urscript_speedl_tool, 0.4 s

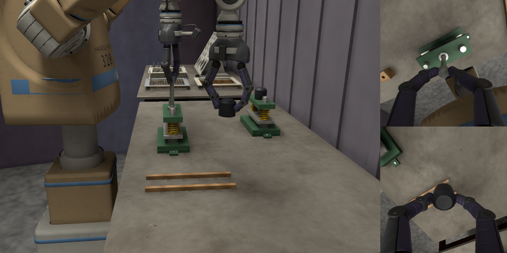R 85 188 777, 0 100 0, 88 0 -48, 32, tips 0 -24 145, 0 25 146. L -53 162 995, 0 100 0, -33 0 -95, 12, tips 0 15 146, 0 -14 146. Base. Camera 360, 0 30 95, 100 0 0

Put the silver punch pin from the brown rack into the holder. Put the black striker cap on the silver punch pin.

speedl(in_tool([0.000, 0.000, 0.000, 0.00, 0.00, 0.00]), a=5) # right
rq_move(220) # right
set_thumb([0.000, 0.000, 0.000]) # right
set_index([0.000, 0.000, 0.000]) # right
speedl(in_tool([0.001, 0.000, 0.026, 0.00, 0.00, 0.00]), a=5) # left
rq_move(255) # left
set_thumb([0.000, 0.000, 0.000]) # left
set_index([0.000, 0.000, 0.000]) # left
set_base([0.000, 0.000, 0.000])
